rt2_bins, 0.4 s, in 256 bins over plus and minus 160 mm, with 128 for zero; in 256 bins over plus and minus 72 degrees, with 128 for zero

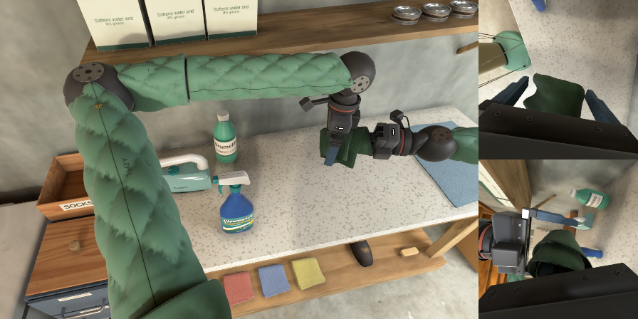R 612 -90 316, 36 92 -14, 36 -27 -89, 5. L 610 -61 298, 0 0 -100, 93 -36 0, 110. Base. Camera 124 222 804, 68 -6 -73, -11 -99 -2

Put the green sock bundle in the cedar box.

0 128 128 128 128 128 128 255 128 128 125 128 128 128 0 128 128 128
